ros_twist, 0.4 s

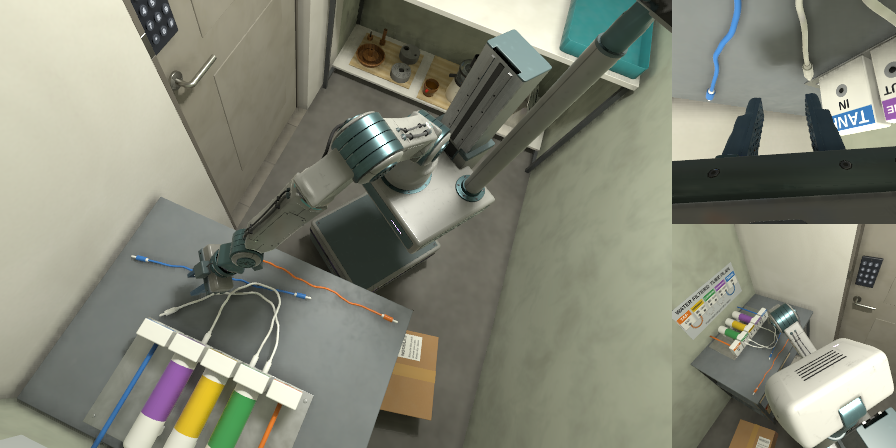R 730 7 91, 68 -17 -72, 25 97 0, 36. Base. Camera 598 305 1004, -27 -26 -93, -85 52 10

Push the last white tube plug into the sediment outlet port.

twist: {linear: {x: 0.037, y: -0.049, z: -0.021}, angular: {x: -0.01, y: 0.00, z: -0.18}}
gripper: {position: 0.036}
cmd_vel: {linear: {x: 0.000, y: 0.000}, angular: {z: 0.000}}
